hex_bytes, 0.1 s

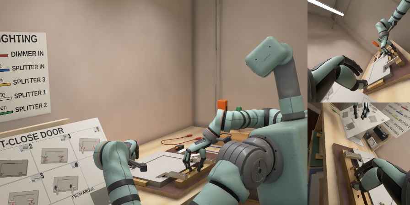R 138 432 1274, -6 100 0, -100 -6 -4, 16, tips 13 25 105, 18 54 105, 3 54 105. L -68 343 1091, 12 77 63, -14 64 -75, 22, tips 13 -22 104, 18 -56 105, 4 -57 106. Base. Camera 490, 0 15 99, 100 2 0

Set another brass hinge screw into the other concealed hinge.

800800800800800800CC3800800800800800800800800800800800800800800800BB8800800800800800800800800800800800800
